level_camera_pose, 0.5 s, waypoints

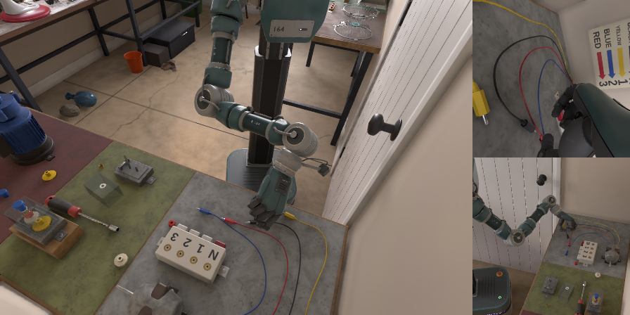R 61 608 354, -54 84 0, -8 -5 -100, 15, tips 17 25 107, 18 68 108, 6 43 74, -10 41 66, -21 39 60. Base. Camera 655, 1 74 67, 100 -2 0
R515652339446584500492495400015t500500500i500500500m500500500r500500500l500500500 B500500500

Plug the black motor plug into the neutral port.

R516653339438578502506508400014t500501500r500500499l500500499
